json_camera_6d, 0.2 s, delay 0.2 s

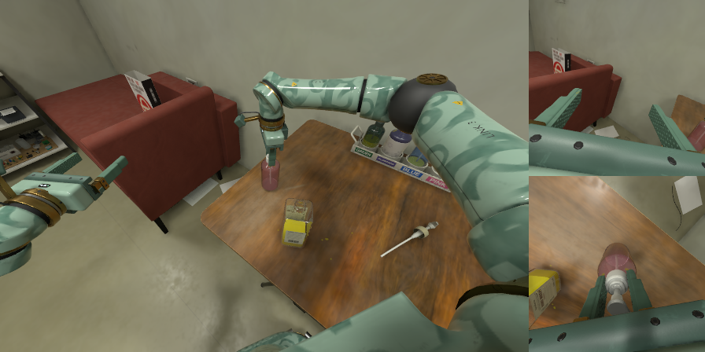R 20 -57 612, 1 67 74, -18 -73 66, 30. L -371 -34 428, 8 -65 76, 100 7 -4, 100. Base. Head -20 48. Camera 555, 0 -67 -74
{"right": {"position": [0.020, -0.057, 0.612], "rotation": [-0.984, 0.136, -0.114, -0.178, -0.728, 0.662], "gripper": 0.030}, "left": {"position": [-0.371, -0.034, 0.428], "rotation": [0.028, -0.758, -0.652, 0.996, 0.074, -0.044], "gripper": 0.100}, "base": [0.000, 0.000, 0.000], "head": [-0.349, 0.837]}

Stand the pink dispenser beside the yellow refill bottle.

{"right": {"position": [0.020, -0.073, 0.595], "rotation": [-0.956, -0.214, 0.200, 0.293, -0.713, 0.637], "gripper": 0.024}, "left": {"position": [-0.371, -0.034, 0.427], "rotation": [0.028, -0.757, -0.652, 0.996, 0.074, -0.044], "gripper": 0.100}, "base": [0.000, 0.000, 0.000], "head": [-0.347, 0.837]}
